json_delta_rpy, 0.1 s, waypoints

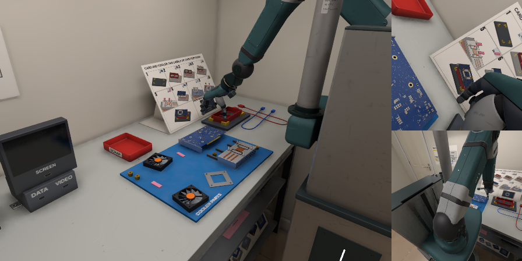R 105 561 86, 20 3 -98, -17 99 0, 56, tips 15 -2 124, 15 95 125, 6 43 74. Base. Camera -722 23 478, 72 55 -43, 61 -79 2

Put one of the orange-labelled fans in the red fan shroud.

{"arm": {"position": {"x": 1.0, "y": 0.1, "z": -0.4}, "rotation": {"roll": 0.2, "pitch": -0.2, "yaw": -0.1}, "grip": 0.59, "thumb": {"thumb_x": 0.1, "thumb_y": -0.8, "thumb_z": -0.1}, "index": {"index_x": -0.1, "index_y": 0.5, "index_z": -0.2}, "middle": {"middle_x": 0.0, "middle_y": 0.5, "middle_z": 0.5}}, "base": {"forward": -98.4, "left": 0.0, "turn_left": 0.0}}
